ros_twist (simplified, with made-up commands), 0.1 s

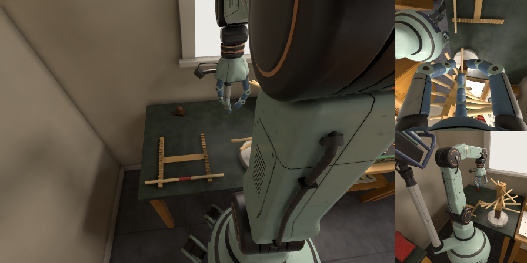R 188 -228 318, -20 11 -97, 26 -95 -15, 25, tips 0 -20 147, 18 11 146, -18 10 146. Base. Head -52 51. Camera 22 150 682, 39 -49 -78, -79 -62 0

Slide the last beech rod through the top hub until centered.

twist: {linear: {x: 0.067, y: 0.149, z: -0.181}, angular: {x: -0.10, y: -0.04, z: 0.36}}
gripper: {position: 0.025}
thumb: {thumb_x: 0.000, thumb_y: 0.000, thumb_z: 0.000}
index: {index_x: 0.000, index_y: 0.000, index_z: 0.000}
middle: {middle_x: 0.000, middle_y: 0.000, middle_z: 0.000}
cmd_vel: {linear: {x: 0.000, y: 0.000}, angular: {z: 0.00}}
head: {pan: 0.00, tilt: 0.00}
